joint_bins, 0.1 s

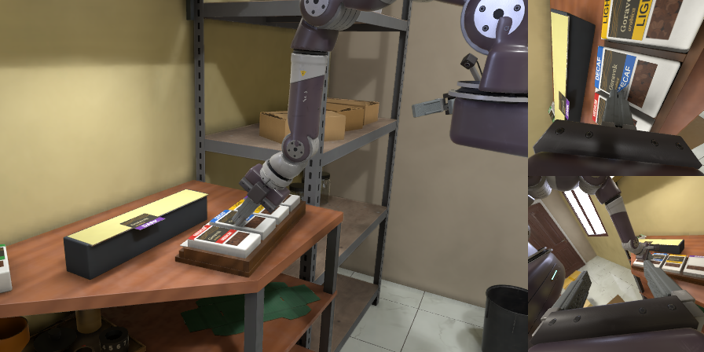R joints 15 -9 92 95 -93 -82 -167, 281 -20 328, 22 96 -14, 95 -25 -21, 94. L joints 10 62 32 83 21 -34 89, 520 316 75, 52 29 -80, -69 -41 -60, 0. Torso joints 868. Camera -241 851 439, 75 -60 -28, -61 -79 3

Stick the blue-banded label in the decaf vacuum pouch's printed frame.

128 128 128 128 128 128 128 255 128 128 128 128 128 128 128 41 128
